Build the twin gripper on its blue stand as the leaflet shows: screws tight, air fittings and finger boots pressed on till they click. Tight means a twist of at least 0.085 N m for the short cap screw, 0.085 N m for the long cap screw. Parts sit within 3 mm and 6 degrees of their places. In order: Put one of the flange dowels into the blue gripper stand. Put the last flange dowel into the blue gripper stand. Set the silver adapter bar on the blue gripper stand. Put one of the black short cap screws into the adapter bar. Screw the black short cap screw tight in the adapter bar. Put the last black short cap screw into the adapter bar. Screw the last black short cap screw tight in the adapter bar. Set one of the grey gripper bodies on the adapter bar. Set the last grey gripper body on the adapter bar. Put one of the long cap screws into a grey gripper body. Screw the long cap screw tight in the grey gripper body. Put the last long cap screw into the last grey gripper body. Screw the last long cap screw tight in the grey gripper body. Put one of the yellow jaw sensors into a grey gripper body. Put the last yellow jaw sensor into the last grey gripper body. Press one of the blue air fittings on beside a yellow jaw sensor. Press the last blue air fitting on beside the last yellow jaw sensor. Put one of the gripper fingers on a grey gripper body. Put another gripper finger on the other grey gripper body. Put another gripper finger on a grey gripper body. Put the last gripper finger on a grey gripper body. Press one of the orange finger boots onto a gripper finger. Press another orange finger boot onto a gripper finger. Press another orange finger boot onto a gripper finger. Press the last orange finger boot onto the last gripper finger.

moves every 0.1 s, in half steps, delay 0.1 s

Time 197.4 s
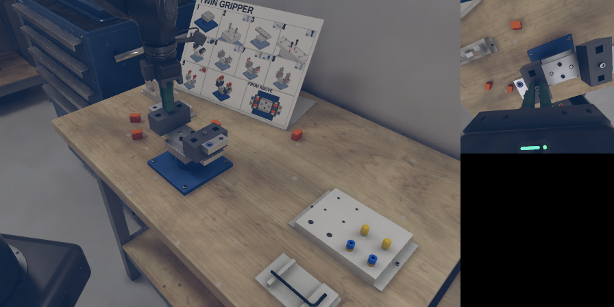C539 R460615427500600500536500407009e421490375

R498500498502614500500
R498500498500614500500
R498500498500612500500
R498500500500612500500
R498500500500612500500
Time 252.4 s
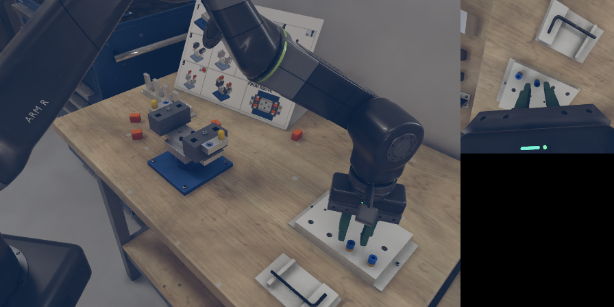C539 R550636348500600500405500530026e481515344

R498526500
R498518500500500500500
R498508500
hold
hold
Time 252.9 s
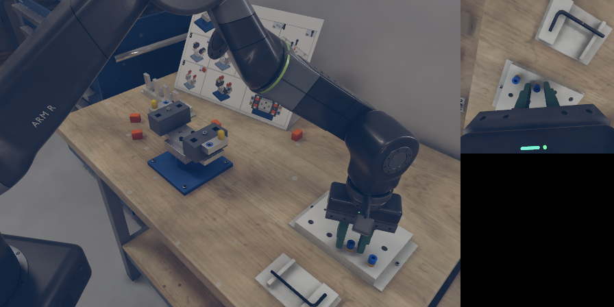C539 R550641348500600500405500530026e483519345

R498498500500500500473
hold
hold
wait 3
R498496498
R498484498
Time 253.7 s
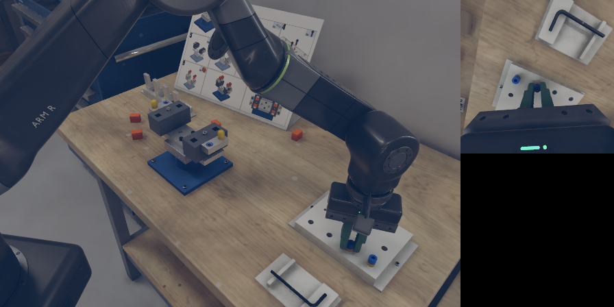C539 R550641348500600500405500530013e483519345

R498470500
R498458500
R498452500
R498458500
R498468500
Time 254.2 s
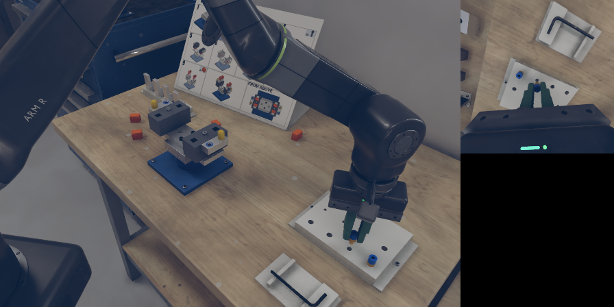C539 R550633348500600500405500530013e480514344

R498482500
hold
hold
hold
R482492512
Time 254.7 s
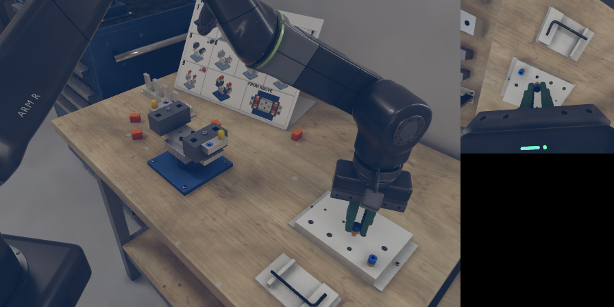C539 R550629348500600500405500530013e478512343

R462484525
R440476540
R422470549
R415468556
R413468558
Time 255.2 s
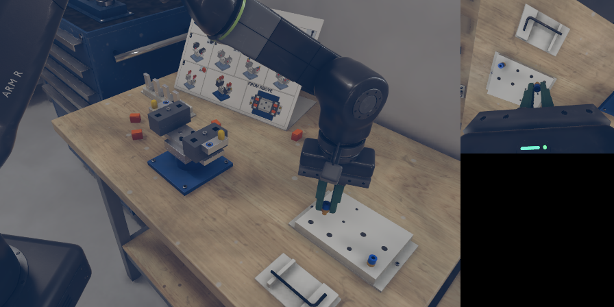C539 R536623358500600500405500530013e469504347

R413468558
R413468558
R413470560
R413470560
R411472558
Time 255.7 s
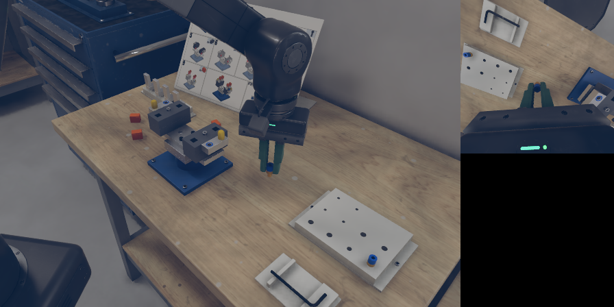C539 R512615375500600500405500530013e451492353

R411474558
R413478558500502502500
R417484555
R435496543
R456504528502500500500
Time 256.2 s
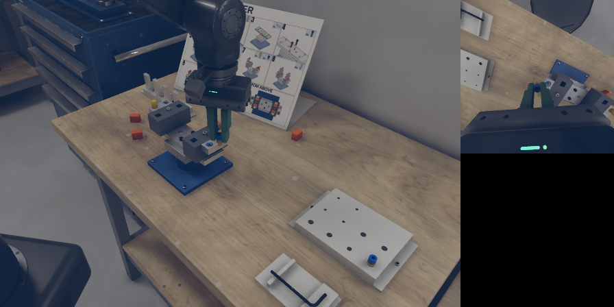C539 R489609391500600499405500531013e434485356

R478504513
hold
hold
hold
hold
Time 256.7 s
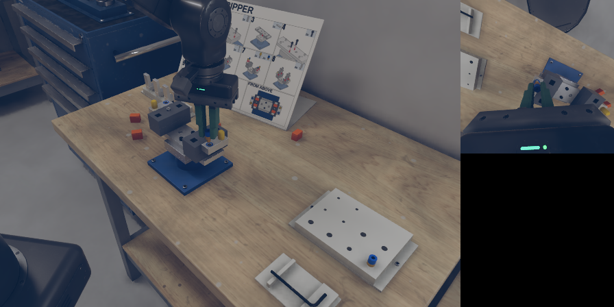C539 R485610394500600500405500531013e432485357

R500504500
R500510500
R498514500
R498514500
hold
hold
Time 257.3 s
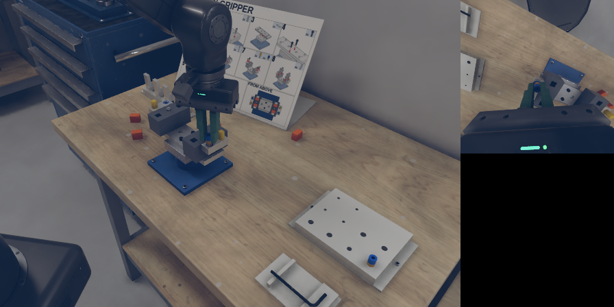C539 R485613394500600500405500531013e433486359

hold
R498500500
R498504500
R498510500
R498514500
R498512500
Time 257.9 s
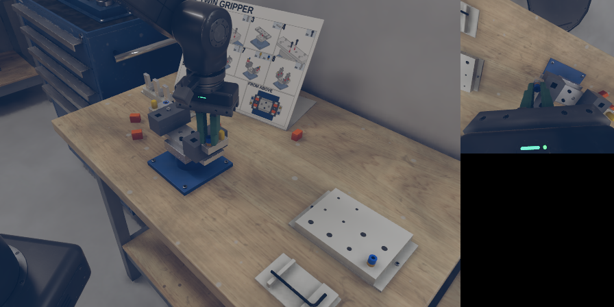C539 R485615394500600500405500531013e434487360

hold
hold
R498504500
R498496500
hold
hold
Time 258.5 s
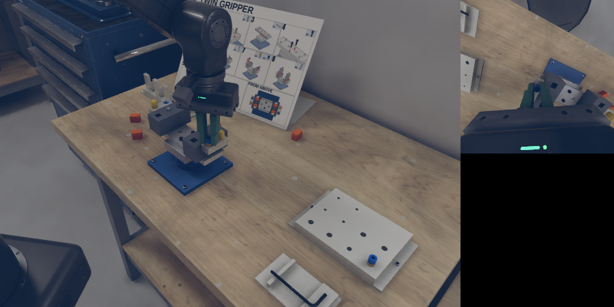C539 R485615394500600500405500531013e434487360

R498496500500500500515
R498496500500500500513
hold
hold
hold
hold
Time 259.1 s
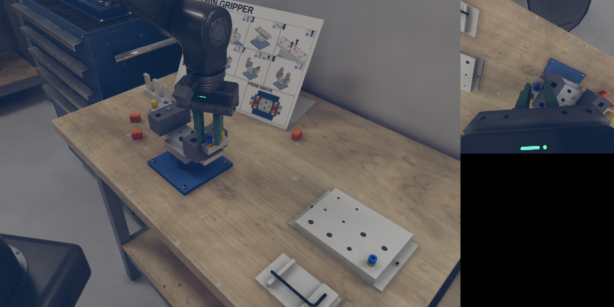C539 R485614394500600500405500531026e434487360

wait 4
R496498497
hold
R498498498
hold
hold
R498482498
R501466496
R514464486500494500500
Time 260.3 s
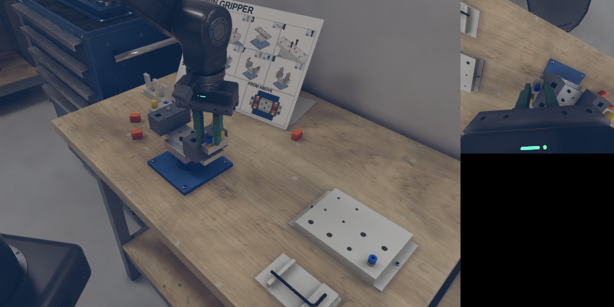C539 R485613394500600500405500531026e433486359

R532470474500488500500
R555486457500482500500
R572500446500476500500
R577512440500472500500
R577518440500468498500
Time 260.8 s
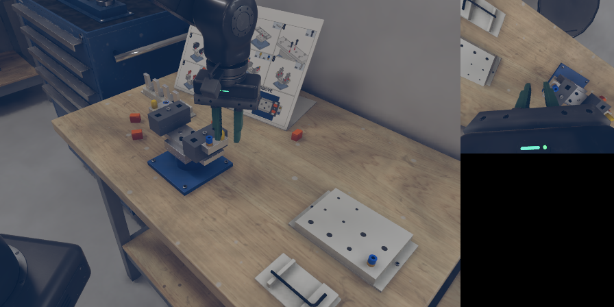C539 R497607385499600500402499518026e437485354

R575522442500466498500
R573524444500466498500
R570524445498466498500
R568524447498466500500
R566526447500466500500
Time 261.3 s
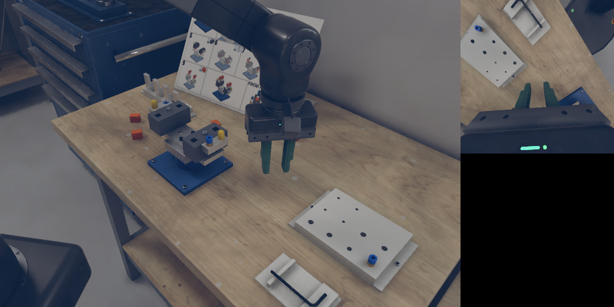C539 R518614369500600500401500486026e453492350

R566528447500466498500
R568530447500466498500
R570532447500466500500
R570536445500468500500
R573538444500470498500
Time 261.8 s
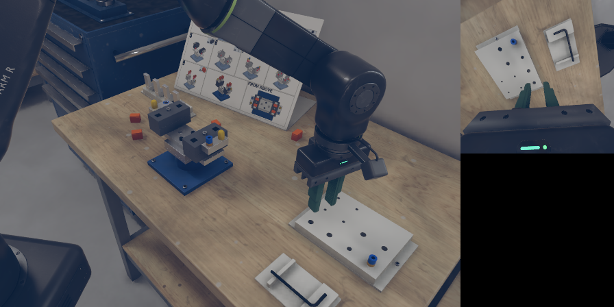C539 R538622354499600500411499454026e469503345

R570540445500472498500
R564540451498476498500
R546536464498484498500
R525528479500490500500
R510516489
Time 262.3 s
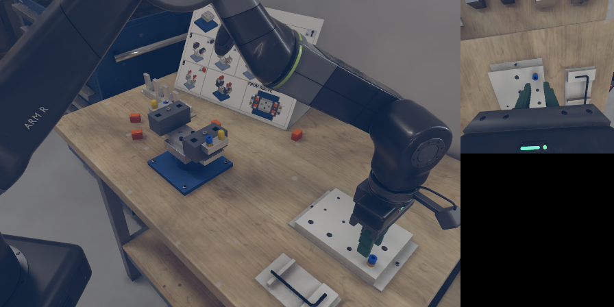C539 R556634341500600500425500434026e483517340

R502504498500498498500
hold
hold
hold
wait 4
R498510500
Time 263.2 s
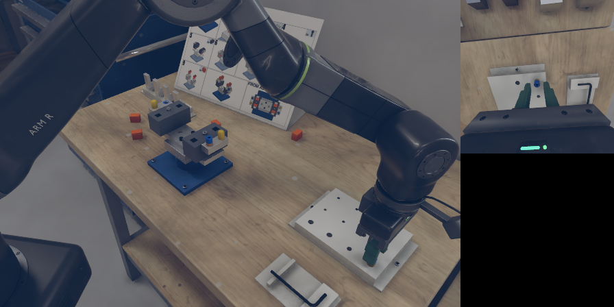C539 R558636340500600500426500432026e485519339

R500524500
R500526500
R498518500
R496508499
hold
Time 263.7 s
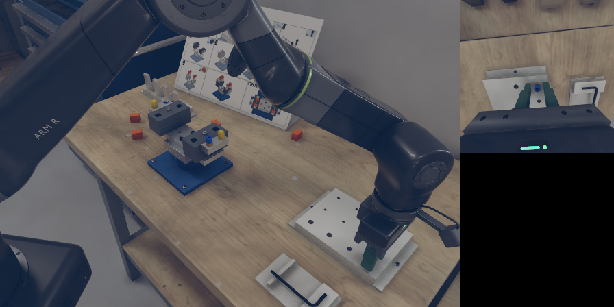C539 R558641340500600500426500432026e487522340

hold
R498498500500500500474
hold
hold
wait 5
R498490500
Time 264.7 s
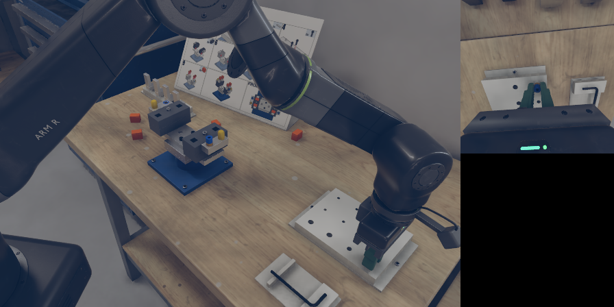C539 R558641340500600500426500432013e487522340

R498476500
R498464500
R498454500
R500454500
R498462500
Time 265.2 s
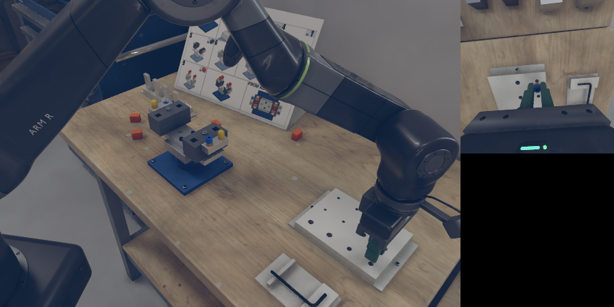C539 R558634340500600500426500432013e484518339

R498476500
hold
R498498500
hold
hold
R489484508500498500500
